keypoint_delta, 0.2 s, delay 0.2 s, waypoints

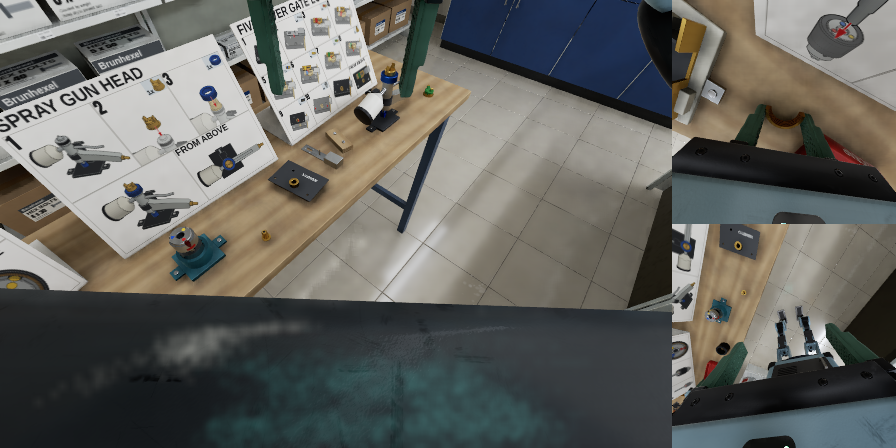R 5 137 254, 0 100 0, 100 0 -4, 110. L -625 517 -127, 1 100 -1, 32 1 95, 50. Base. Camera 530, 0 83 56, 100 0 0

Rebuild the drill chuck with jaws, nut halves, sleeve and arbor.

R500501499500499501500499500 L506470508499499492503500511 B500500500
